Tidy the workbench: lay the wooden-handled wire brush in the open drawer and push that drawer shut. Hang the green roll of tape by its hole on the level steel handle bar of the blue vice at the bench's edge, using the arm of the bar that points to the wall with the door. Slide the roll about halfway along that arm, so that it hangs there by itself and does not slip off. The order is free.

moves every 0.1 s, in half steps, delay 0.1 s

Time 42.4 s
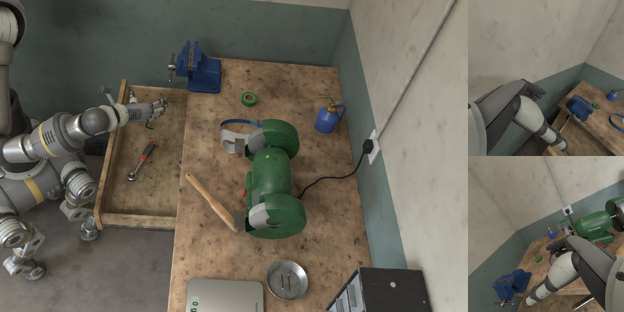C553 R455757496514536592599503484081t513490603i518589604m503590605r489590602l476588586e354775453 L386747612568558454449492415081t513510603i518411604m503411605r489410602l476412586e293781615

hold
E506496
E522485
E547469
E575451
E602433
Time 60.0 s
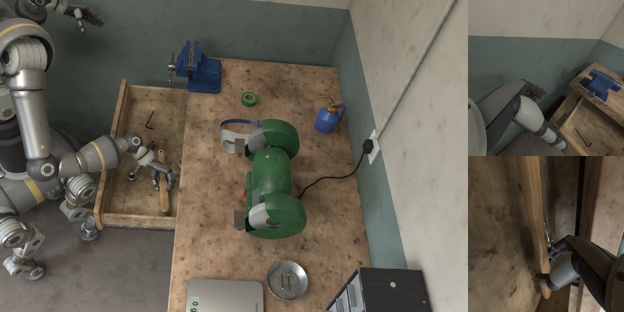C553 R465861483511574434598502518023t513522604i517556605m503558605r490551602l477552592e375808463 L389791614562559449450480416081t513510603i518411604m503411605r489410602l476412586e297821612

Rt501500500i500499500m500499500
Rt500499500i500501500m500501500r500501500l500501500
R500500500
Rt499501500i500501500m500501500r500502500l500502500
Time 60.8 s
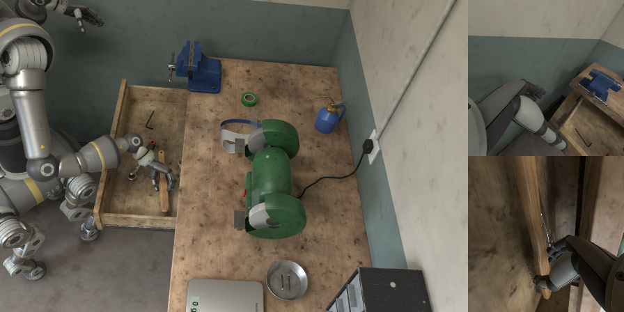C553 R465861483511574434598502518033t512517605i518562606m503562606r490555602l477557592e375808463 L389791614562559449450480416081t513510603i518411604m503411605r489410602l476412586e297821612

Ri500504500m500503500r500510500l500510500
Rt500499500
Ri500499500
R500492500i500499500
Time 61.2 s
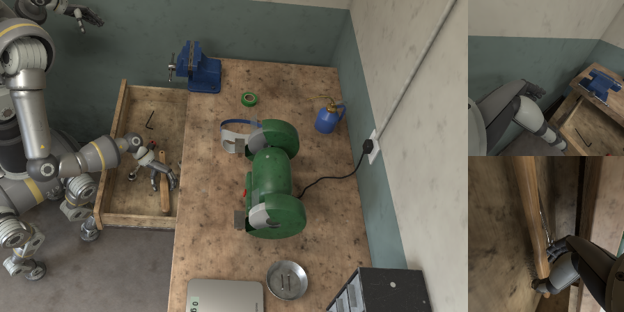C553 R465861483511574434598502518043t512512604i518568606m503567605r490567602l476568592e375808463 L389791614562559449450480416081t513510603i518411604m503411605r489410602l476412586e297821612

R500476500
R498458500
R496442500e504480478
R494428500
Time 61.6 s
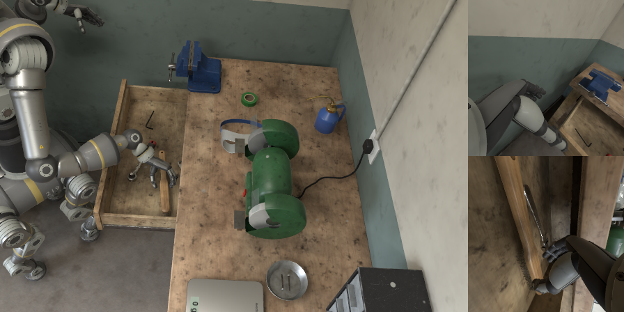C553 R465854483511574434598502518043t513512604i518567606m503567605r490567602l476569592e375807461 L389791614562559449450480416081t513510603i518411604m503411605r489410602l476412586e297821612

R488414503
R475416520502500498500t500497500i500503500m500503500r500504500l500504500
R460430547506500496500t500496500i500504500m500504500
R447452566508502493500e489516515
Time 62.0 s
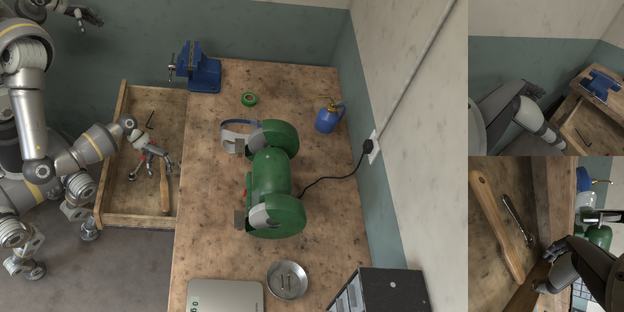C553 R461837486512575435598500518045t512511604i518568606m503568605r490569602l476571592e375803457 L389791614562559449450480416081t513510603i518411604m503411605r489410602l476412586e297821612

R442472579509502491500e488524527
R440484583509502491500e487530535
R441486585509502491500
R441490585509502493500
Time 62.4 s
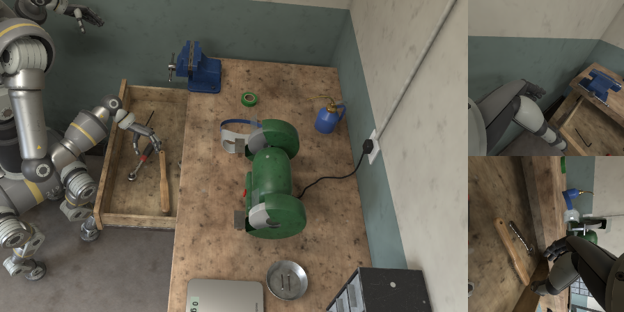C553 R449831503516578440598493517050t512508604i518571606m503571605r490571602l476573592e372808462 L389791614562559449450480416081t513510603i518411604m503411605r489410602l476412586e297821612

R441494587511502493500
R441498587511502491500
R439500585509502491500e465538567
R439500585509502491500e452536576
